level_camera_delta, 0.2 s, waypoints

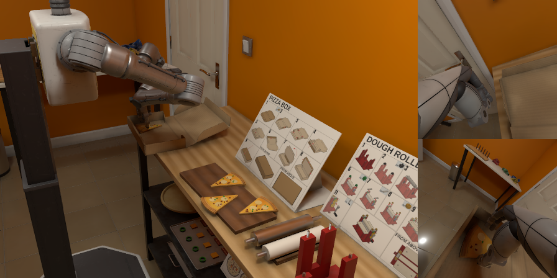R -306 771 1750, -1 100 2, -36 -2 93, 70, tips 12 8 134, 26 94 136, 7 93 136, -11 43 71. L -161 664 1912, 15 98 -11, -76 4 -65, 0, tips 22 -47 87, 18 -52 135, 7 -48 81, -11 -43 71. Base. Camera 810, 0 44 90, 100 0 0

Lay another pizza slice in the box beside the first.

R505475496498500500503t500497500i500503500m500503500r500500500 L500500500500500500500t500500500i500500500m500501499r500500500 B500500500
